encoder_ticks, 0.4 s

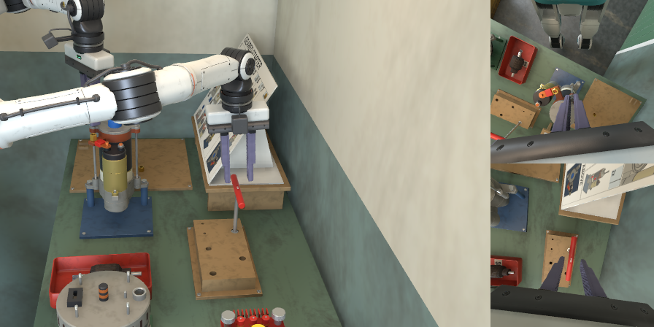R joints 104 25 -112 54 -74 82 -39, 630 -253 179, 7 -4 -100, 90 -42 8, 39. L joints 105 17 -87 98 -75 95 -89, 405 22 248, 0 0 -100, -17 98 0, 9. Torso joints 359. Base. Camera -68 -1226 846, 52 71 -47, 82 -56 7
3229,2331,772,2657,1207,2979,1603,39,3244,2244,1054,3158,1199,3129,1039,9,359,0,0,2048

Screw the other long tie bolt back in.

3229,2331,772,2657,1207,2980,1603,39,3206,2241,1096,3158,1168,3165,459,0,359,0,0,2048
